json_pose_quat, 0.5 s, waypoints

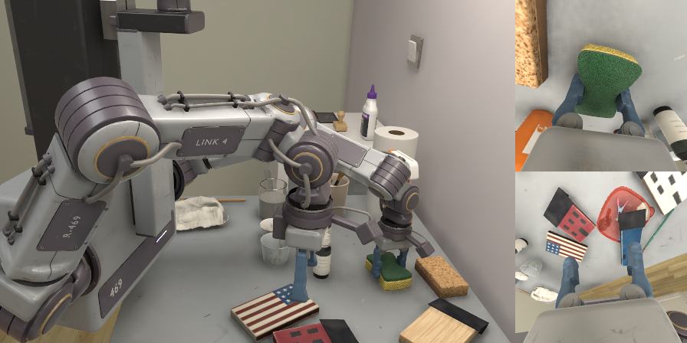R 364 -55 982, 0 0 -100, 0 -100 0, 72. L 501 299 781, 0 0 -100, -87 -49 0, 42. Base. Camera 435 -614 1381, -23 89 -40, 97 25 2
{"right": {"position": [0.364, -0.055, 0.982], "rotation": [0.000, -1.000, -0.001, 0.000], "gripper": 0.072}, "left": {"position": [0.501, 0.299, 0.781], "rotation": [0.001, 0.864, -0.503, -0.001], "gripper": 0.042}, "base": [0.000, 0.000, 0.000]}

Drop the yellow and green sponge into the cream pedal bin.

{"right": {"position": [0.310, -0.055, 0.977], "rotation": [0.000, -0.990, -0.138, -0.001]}, "left": {"position": [0.501, 0.299, 0.872], "rotation": [0.001, 0.855, -0.519, -0.001], "gripper": 0.040}}
